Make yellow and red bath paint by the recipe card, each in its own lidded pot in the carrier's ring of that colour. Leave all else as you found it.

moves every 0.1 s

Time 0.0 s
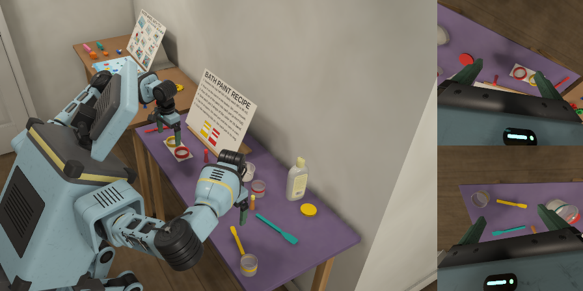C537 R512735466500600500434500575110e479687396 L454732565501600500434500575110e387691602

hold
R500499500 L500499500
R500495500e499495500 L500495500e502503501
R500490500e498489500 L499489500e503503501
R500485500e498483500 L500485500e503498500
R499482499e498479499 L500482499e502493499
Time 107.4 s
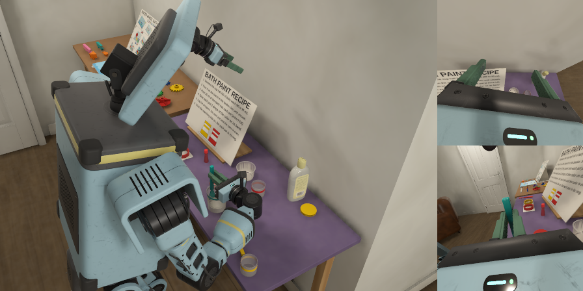C537 R498737519436499577577500564013e489736413 L522659585578557525530500405098e418672588

R520500495
R518500481
R508500477e498504485
R492500489
R480500505
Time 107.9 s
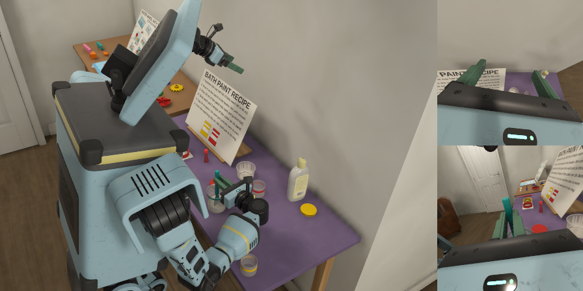C537 R502737512437500577577500563013e490737409 L522659584578558525530500405098e418672588

R482499519
R492500523
R508500511
R520500495
R518501481
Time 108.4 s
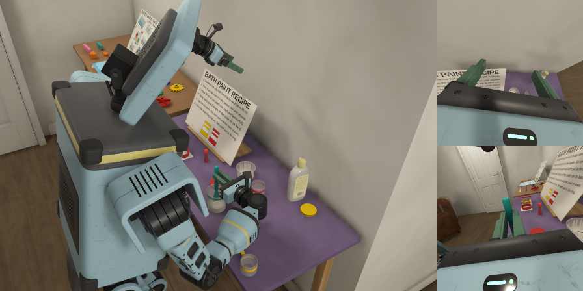C537 R504737516437500577577500563013e491736414 L522659585578558525530500405098e418672588

R508500477
R492500488
R480499505
R482500519
R492500524
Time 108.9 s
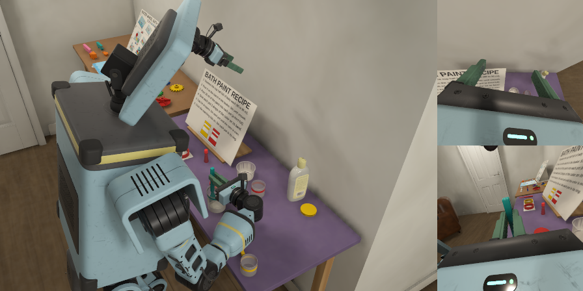C537 R499737515437500577577500563013e488737411 L522659585578557525530500405098e418672588

R508500511
R520500494
R518501481
R508500477
R492500488
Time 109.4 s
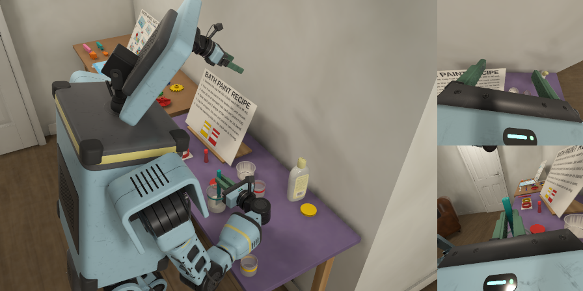C537 R505737512437500577577500563013e491737410 L522659585578558525530500405098e418672588

R480499505
R482499519
R492500524
R508500512
R520500495
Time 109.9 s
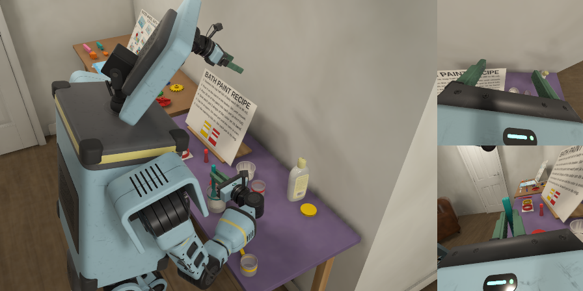C537 R501737518437500577577500563013e489736414 L522659585578558525530500405098e418672588

R518501480
R508500477
R492500489
R480500505
R482500519
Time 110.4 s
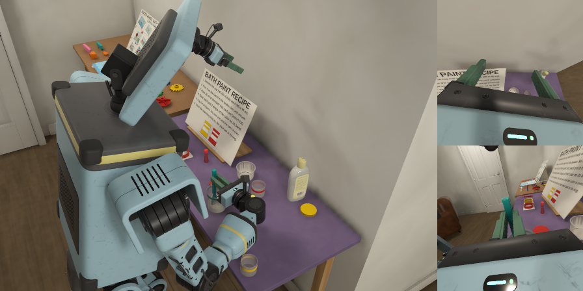C537 R499737514436500577577500564013e489737409 L522659585578558525530500405098e418672588

R492499523
R508499511
R520500495
R518501481
R508500477
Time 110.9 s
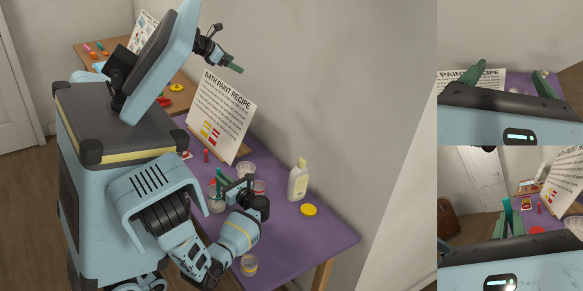C537 R505737513437500577577500563013e492736412 L522659585578558525530500405098e418672588

R492500488
R481500503
R485500507
R495500503
hold
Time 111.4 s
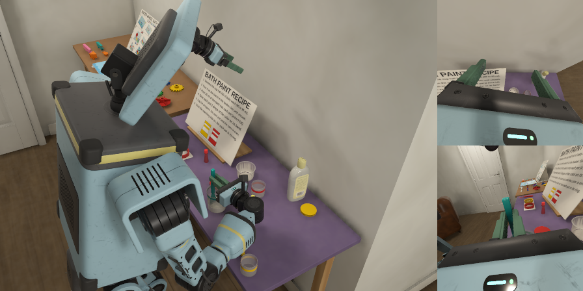C537 R499737513437500577577500563013e488737409 L522659585578558525530500405098e418672588

hold
R497500512
R496500522
R507499513
R520500495
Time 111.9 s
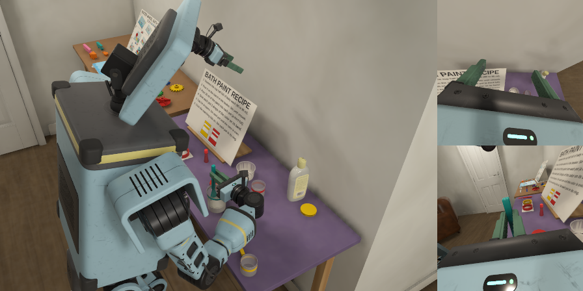C537 R501737518437500577577500563013e489736414 L522659585578557525530500405098e418672588

R519501480
R508500476
R492500489
R480500506
R482500519
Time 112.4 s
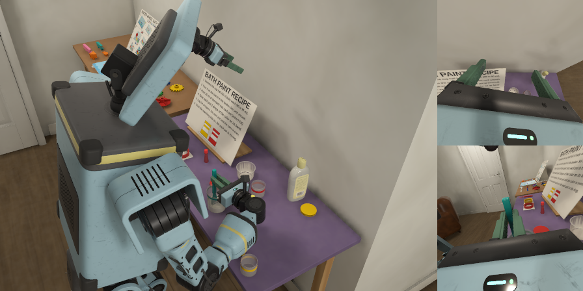C537 R500737513436500577577500564013e489737409 L522659584578557525530500405098e418672588

R492500523
R508500511
R520500495
R518500481
R508500477
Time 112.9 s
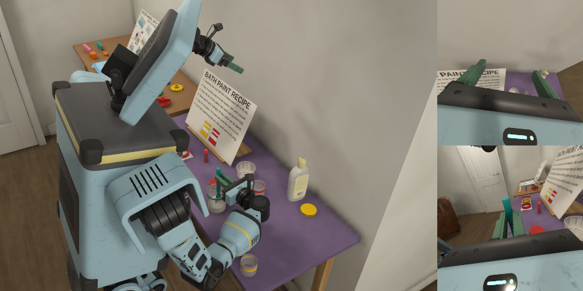C537 R505737513437500577577500563013e492736412 L522659585578558525530500405098e418672588

R492500488
R480500505
R482499519
R492499524
R508500512
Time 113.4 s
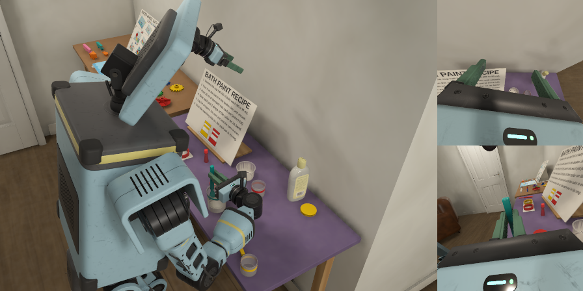C537 R498737518436500577577500564013e488737413 L522659585578557525530500405098e418672588

R520500495
R518501480
R508500476
R492500489
R480500506
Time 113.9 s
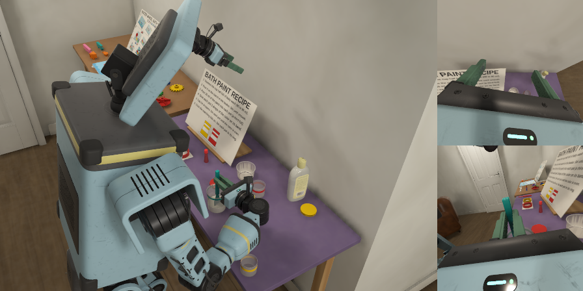C537 R502737512437500577577500563013e490737409 L522659584578557525530500405098e418672588

R481500519
R492500523
R508500511
R520500495
R518500481
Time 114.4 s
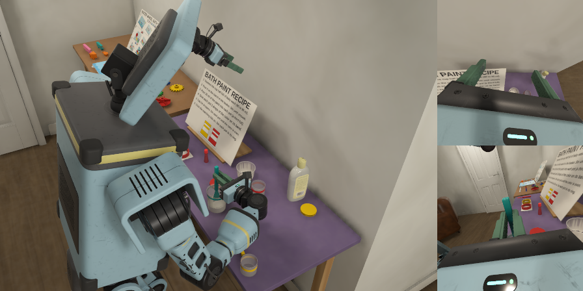C537 R503737516437500577577500563013e491736413 L522659585578558525530500405098e418672588

R508500477
R492500488
R480500505
R482499519e489499514
R492499523
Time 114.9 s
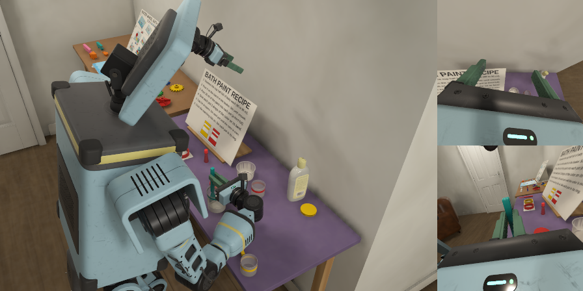C537 R498737517436499577577500564013e488737411 L522659585578557525530500405098e418672588

R508500512
R520501495
R518500481
R508500477
R492500488
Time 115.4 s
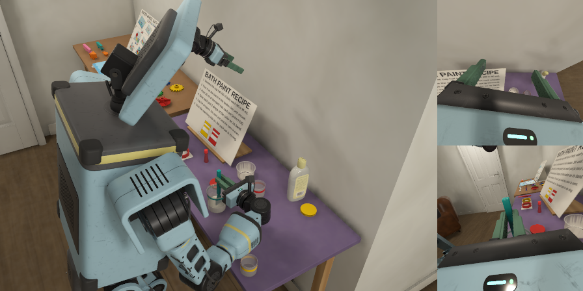C537 R505737512437500577577500563013e491736410 L522659585578558525530500405098e418672588

R480500505
R482500519
R492500524
R509499512
R519500495
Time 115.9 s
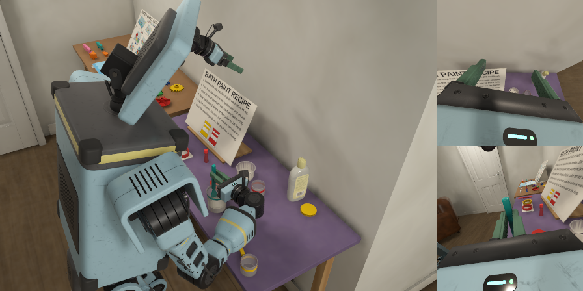C537 R501737518436500577577500564013e489736414 L522659585578557525530500405098e418672588

R518501480
R509500477
R496500492
R488500510
R491499512
